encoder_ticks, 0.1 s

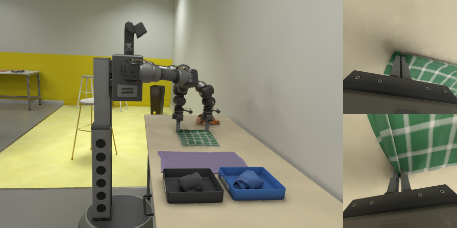R joints 86 -15 -116 87 -67 -2 12, 405 69 843, 0 -3 -100, 0 -100 3, 8. L joints 88 -5 -128 54 -56 20 -24, 616 62 843, 1 -1 -100, 0 -100 1, 2. Torso joints 782. Base. Camera 56 -1819 1385, 15 96 -22, 99 -14 5
3026,1873,729,3033,1290,2024,2190,8,3049,1990,589,2660,1414,2271,1772,2,782,0,0,2048

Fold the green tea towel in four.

3048,1893,749,3075,1280,2026,2207,4,3069,1986,598,2671,1397,2281,1778,0,782,0,0,2048
